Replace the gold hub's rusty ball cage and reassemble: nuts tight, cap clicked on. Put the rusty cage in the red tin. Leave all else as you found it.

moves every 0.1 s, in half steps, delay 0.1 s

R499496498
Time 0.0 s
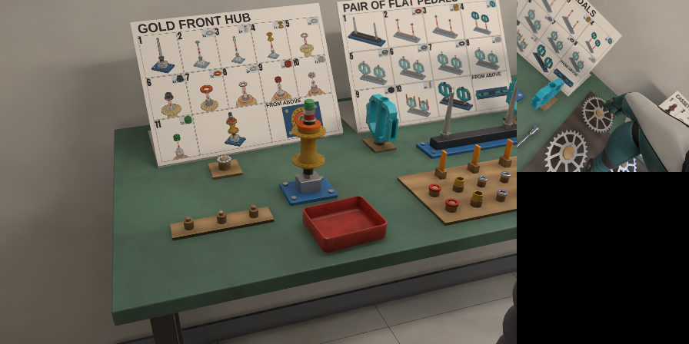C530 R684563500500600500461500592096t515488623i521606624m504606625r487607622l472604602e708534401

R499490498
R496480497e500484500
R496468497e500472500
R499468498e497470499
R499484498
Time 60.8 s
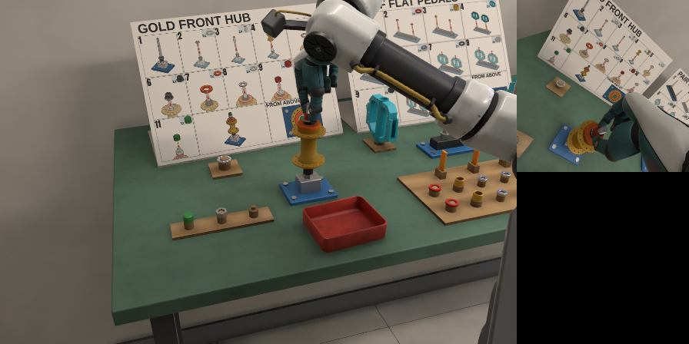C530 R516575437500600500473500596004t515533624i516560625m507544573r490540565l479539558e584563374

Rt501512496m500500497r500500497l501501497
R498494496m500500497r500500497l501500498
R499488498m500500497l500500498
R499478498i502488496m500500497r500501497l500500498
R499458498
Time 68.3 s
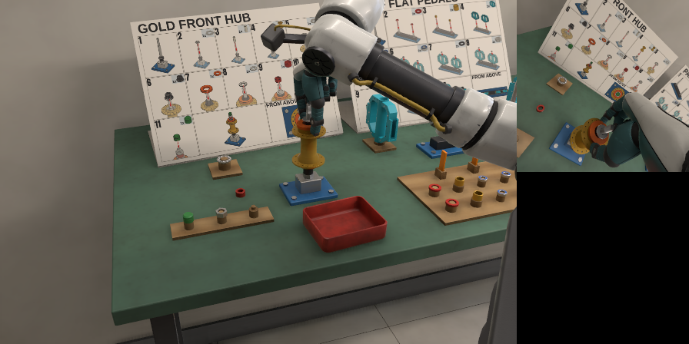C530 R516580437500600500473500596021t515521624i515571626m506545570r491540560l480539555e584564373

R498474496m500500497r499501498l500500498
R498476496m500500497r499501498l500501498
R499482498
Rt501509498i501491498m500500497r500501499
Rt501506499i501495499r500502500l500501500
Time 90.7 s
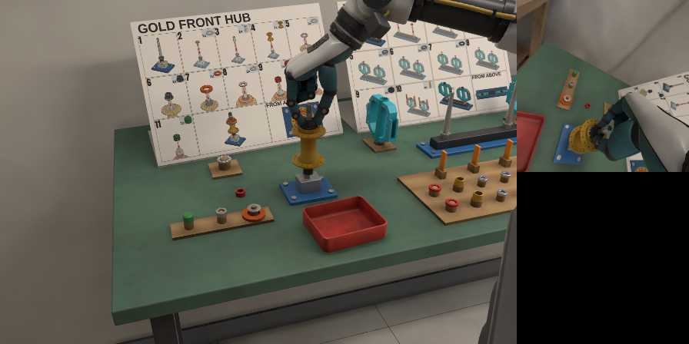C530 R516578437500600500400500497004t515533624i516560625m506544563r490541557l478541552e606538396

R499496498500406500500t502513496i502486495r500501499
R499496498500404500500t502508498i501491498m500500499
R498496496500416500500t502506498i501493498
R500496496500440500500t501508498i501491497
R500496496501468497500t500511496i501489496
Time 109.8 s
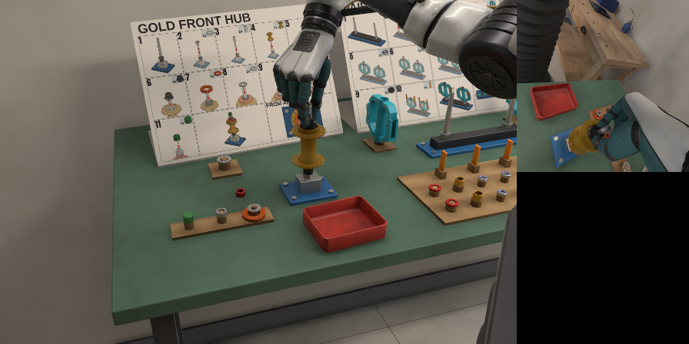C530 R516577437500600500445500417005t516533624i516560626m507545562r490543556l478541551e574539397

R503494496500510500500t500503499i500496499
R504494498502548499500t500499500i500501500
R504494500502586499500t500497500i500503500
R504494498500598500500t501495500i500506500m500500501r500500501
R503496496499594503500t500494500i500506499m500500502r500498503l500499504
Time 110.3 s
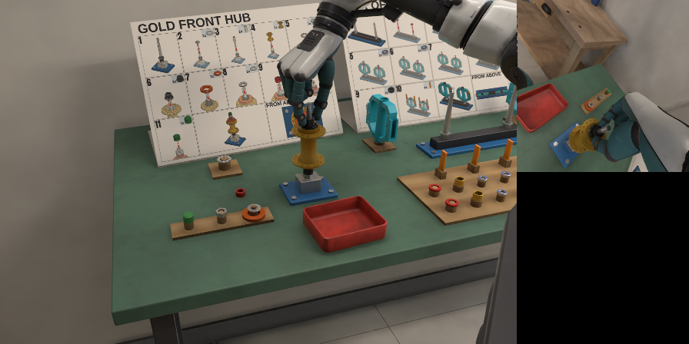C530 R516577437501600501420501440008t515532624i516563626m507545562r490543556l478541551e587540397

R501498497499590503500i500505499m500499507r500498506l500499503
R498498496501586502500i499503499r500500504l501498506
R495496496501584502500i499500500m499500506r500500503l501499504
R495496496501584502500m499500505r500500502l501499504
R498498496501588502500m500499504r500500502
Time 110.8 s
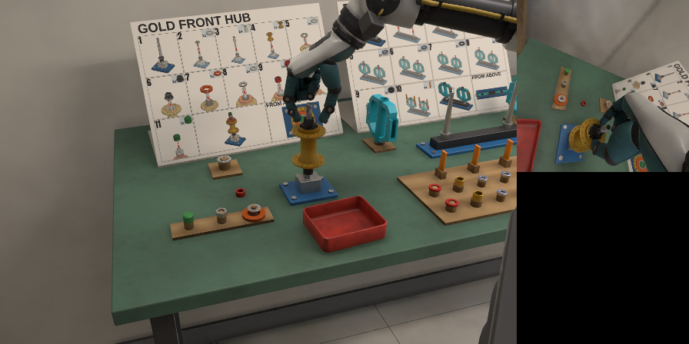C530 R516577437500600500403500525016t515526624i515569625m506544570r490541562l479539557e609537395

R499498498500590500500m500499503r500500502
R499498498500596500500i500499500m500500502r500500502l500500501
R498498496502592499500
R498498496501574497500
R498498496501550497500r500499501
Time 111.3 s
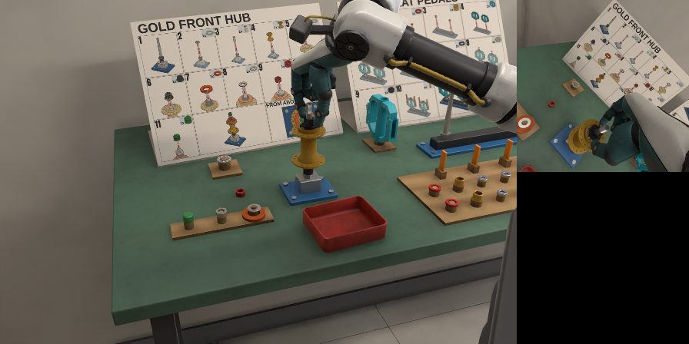C530 R516577437499600500453499588015t515526624i515569625m506543574r490541565l478539560e596557380

R501500497499526498500
R501500497
hold
hold
hold
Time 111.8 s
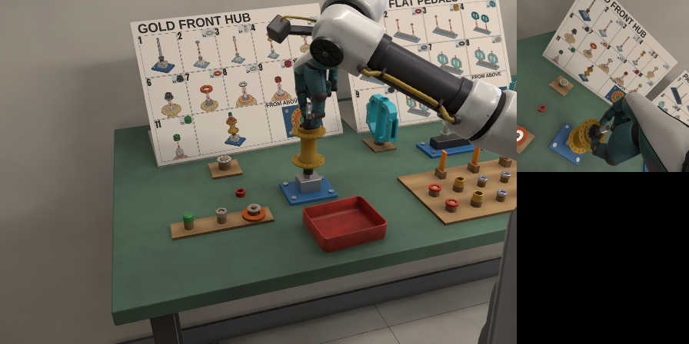C530 R517577437499600500469500595015t515526624i515569625m506543574r490540566l478539560e587562375

hold
R496498497
hold
R497498499
hold
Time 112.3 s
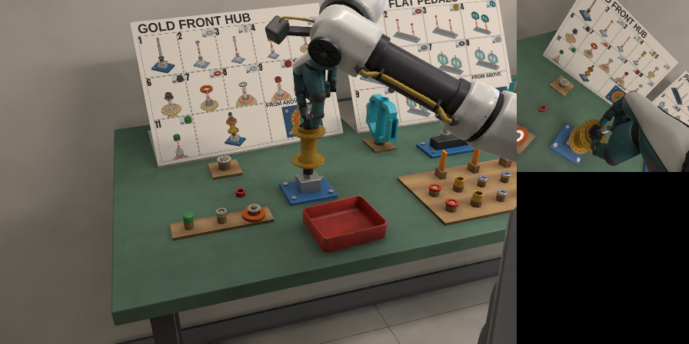C530 R516577437500600500469500595015t515526624i515569625m506543574r490540566l478539560e586562375

hold
Rt500501500i500498500
Rt500505500i501494500
Rt500505499i501495499m500500499l501500499
R501498497500498500500t500503500i500496500m500500501l501500500
R501498497502490499500t500503500i500496500
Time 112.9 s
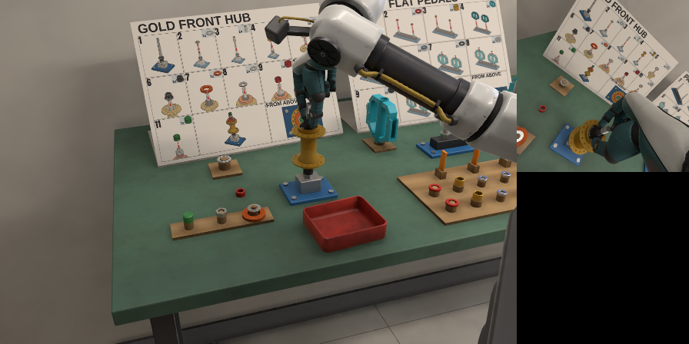C530 R516577437500600500469500595009t515530624i516564625m506544574r490540566l479539559e586562375

R499496498502476499500i500497501m500500501
R499496498500452500500i500496500
R501498497500428500500t500499500i500498499
R501496497500412500500t500506498i501492497m500500498r500500499l500500499
R501496497498406501500t500513496i502486495m500500497r500500497l500500497
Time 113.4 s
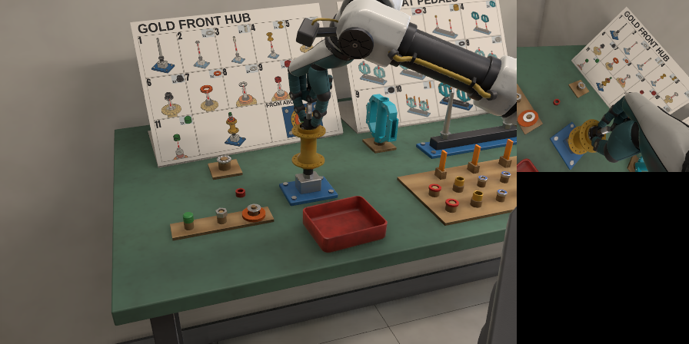C530 R516577437501600501432500573007t516531624i515562626m506544575r490540566l479539560e598556382

R498496496498418501500t501516495i503483494
R498494496499436503500m500500497r500500497l501500497
R498490496499462503500m500500497r500500497l501501497
R499488498m500500497
R499492498500498500500t502513496i502486495m500500497r500500497l500500498
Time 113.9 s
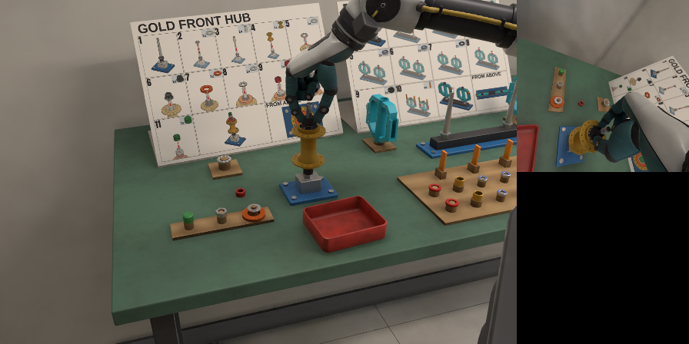C530 R516576437500600500403500524004t514533623i516560625m506544570r490540561l479540555e610538394

Rt502508498i501492497m500500497r500501497l500500498
Rt502505499i501494498m500500497l500500498
Rm500500497r500501498l500501498
R499496498m500500497r500501499
R499484498m500501498r500501499l500501499
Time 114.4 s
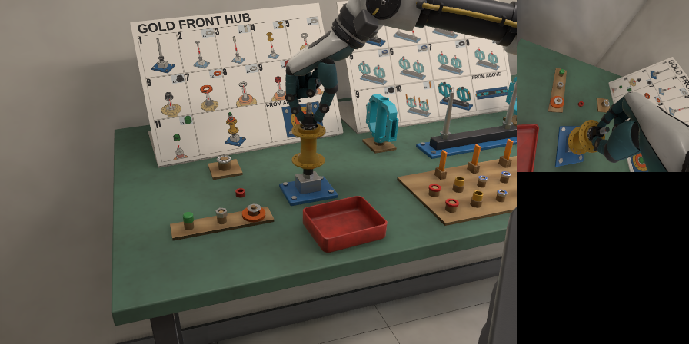C530 R516576437500600500403500524006t515532624i516560625m507544565r490541558l479540552e610538394

R499468498
R498450496
R498438496
R487444496500502500500
R468460494500504500500
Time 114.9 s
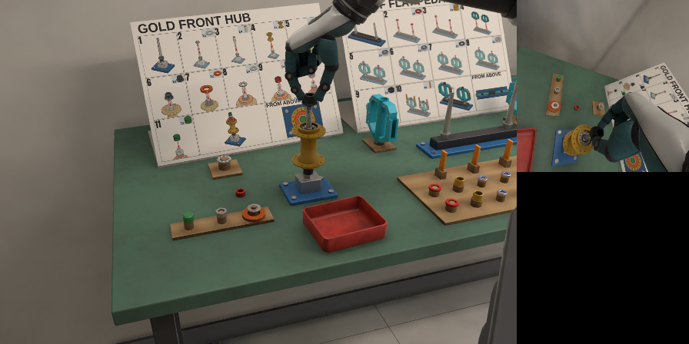C530 R516565437500600500403500524006t515531624i516560625m507545564r490542557l478541551e611531398

R447484493500506500500
R430504491500508500500
R420514489500508500500t502509498i500493498r499501499l500501500
R406518488502512499500t503511497i501491497m500500499
R393522485502516499500t503513496i502489496
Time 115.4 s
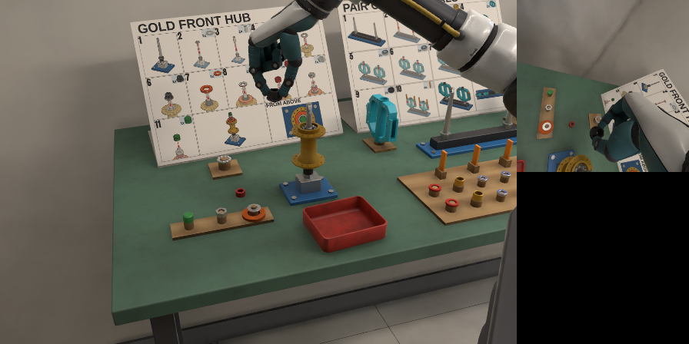C530 R499564436499600500405499531006t515532624i516560625m507545564r490542556l478541551e587549391

R389536481502518499500t502514495i502486495
R395552484502520499500t502515495i502485495
R417576487502520499500
R444598491502520499500r500501499
R473614496503520501500
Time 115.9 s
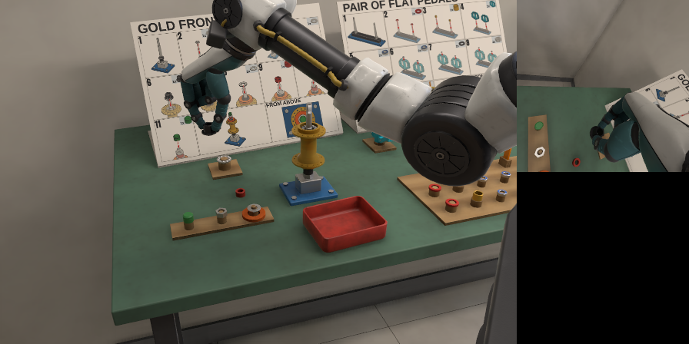C530 R473579432500600499412501547005t516533624i516560625m507545563r489542556l478542551e552555373

R492616497503516501500
R501598497503512501500
R504572498503508501500
R504544498
R504524498503502501500t502513496i502487496l500500499
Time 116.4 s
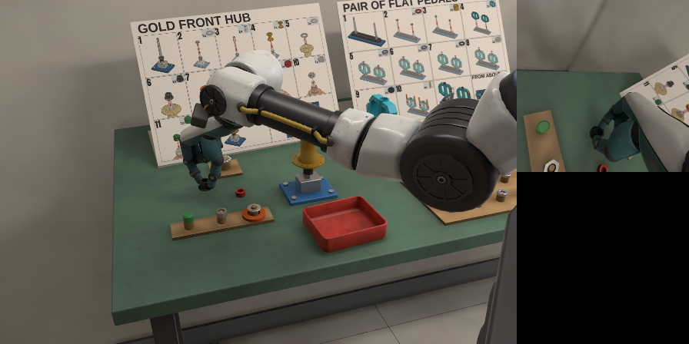C530 R470603432500600499417500556005t516533624i516560625m507545563r490543556l478542551e549559365

R502514499t501508498i501492498
R502512499t501505498i501494498
R502510499t501505499r500500501l501500501
R501510497
R501506497
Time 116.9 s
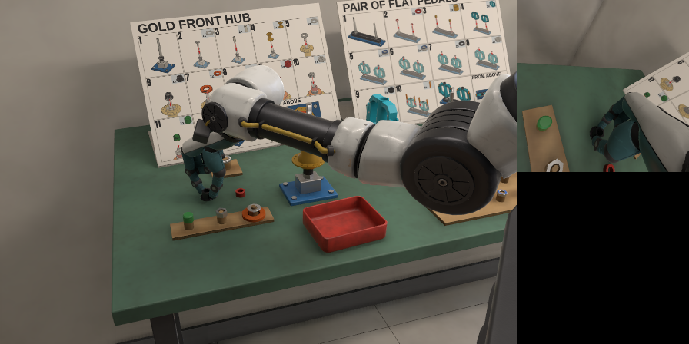C530 R470609432500600500418500557006t516532624i516560625m507545563r490543556l478542551e549559365

hold
hold
hold
hold
R504498498
hold
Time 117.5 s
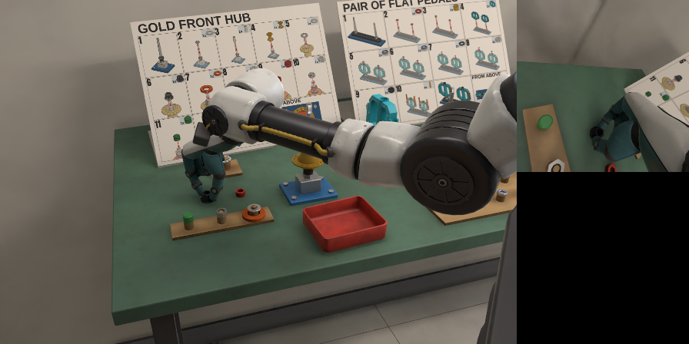C530 R470610432500600500418500557006t515531624i516560625m507545563r490543557l478542552e549559364

hold
hold
Rt500504499i500497499
Rt500501500i500499500
Rt500498500i500502500
R501494497t500496500i500503500
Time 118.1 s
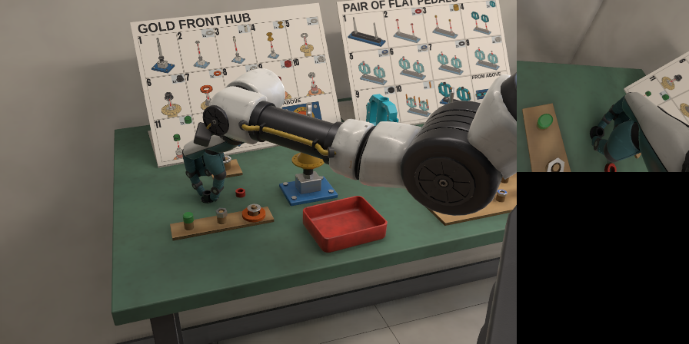C530 R471610432500600500418500557007t515531624i515561625m507545563r490543557l478542552e549559364

R501480497t500492500i500508500m500500502r500499501l500499501
R501460497498502501500t500489500i500512500r500499502
R501428497495512503500m500499507r500497504l501498503
R502398499492522506500m500500506r500498507l501497504
R503380501489532510500m500500506l501499505
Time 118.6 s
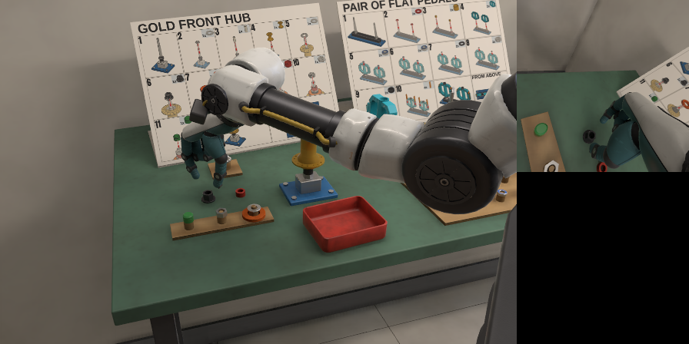C530 R471599432498600498421500562024t515520624i516573625m507544568r490541560l478540554e550559365

R506372499487538514500m500500505r500500504l500500504
R521376498482548518500r500500502
R541392497482556523500l500500502
R574418496484560526500r500500501
R602448493488562529500
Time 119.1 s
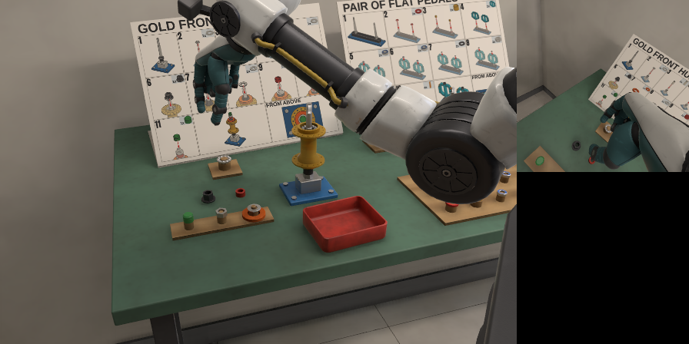C530 R476569432478597490454499589025t515519624i516574625m507544574r490540565l478539559e552558368

R622474491491562530500
R629492488492560529500
R632500486497558529500
R630506485500556527500
R618524484503556528500
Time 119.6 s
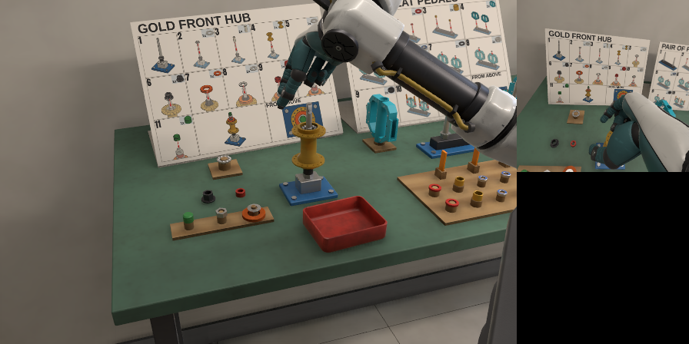C530 R509565430450586505509499600026t515519624i516574625m507544574r490540566l478539559e588565371

R598548485506556529500
R568578488508552525500
R537600490510544520500
R509594495508530512500
R488574504504518507500
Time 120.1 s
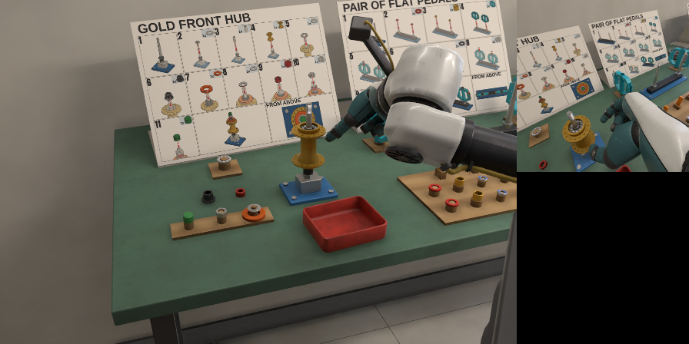C530 R528582429441573536552500585026t515519624i516574625m507544574r490540566l478539559e612567355

R465540520502508504500
R451520532
R451506532
R462502522
R479498511
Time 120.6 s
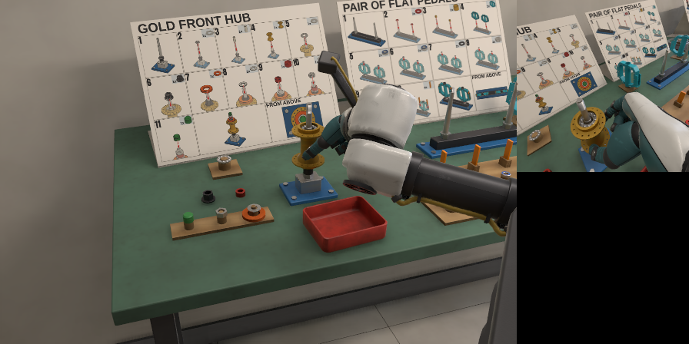C530 R519591435442571540557500582026t515519624i516574625m507544574r490540566l478539559e598572350

hold
hold
Rt500506500i500495500
R500498500t500512500i500489500
R498498501i500489500
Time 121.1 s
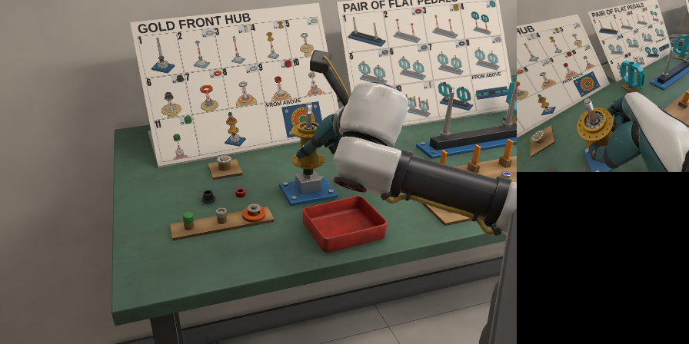C530 R517591436442571540557500582021t515522624i516572625m507544574r490540566l478539559e595572350

Rt500510500i500490500
Rt500501499i500498499
Rt501508497i502492497m500500498r500500498l501500498
Rt501514495i502486494m500500497r500500497
R497496499500502500500l501500497
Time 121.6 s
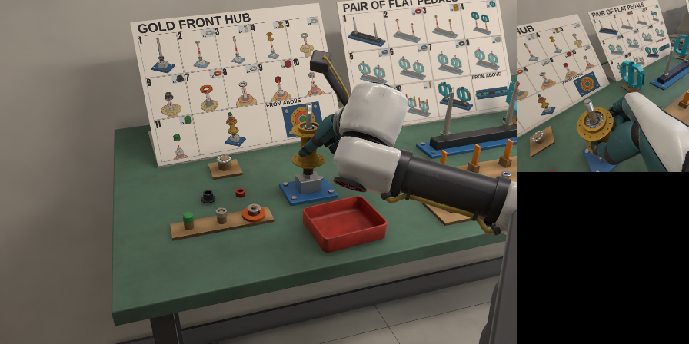C530 R517591437442571540557500582014t515527624i515566625m507544573r490540566l479539559e595572351

R498488496t501516496i502485496m500500497r500500497
R498478496m500500497r500500497l501500498
R499462498t502516496m500500497l501500498
R499444498m500500497r500500497l500500498
R499434498
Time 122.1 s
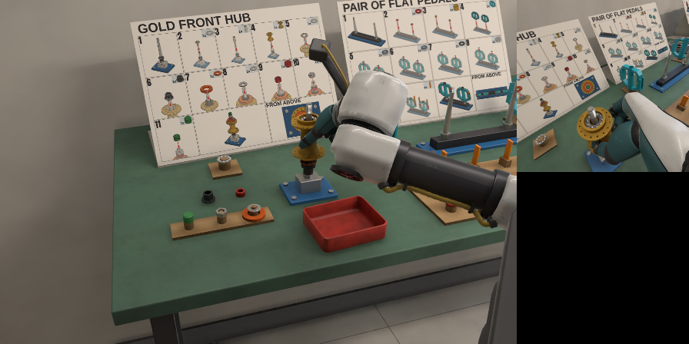C530 R517586437442571540557500582012t514528624i516566625m507544568r490540561l479539555e594572352

R499430498i502484495m500500497r500501497l500500498
R499428498
R499428498t503515496m500500497r500501498l500501498
R499428498
R498430501
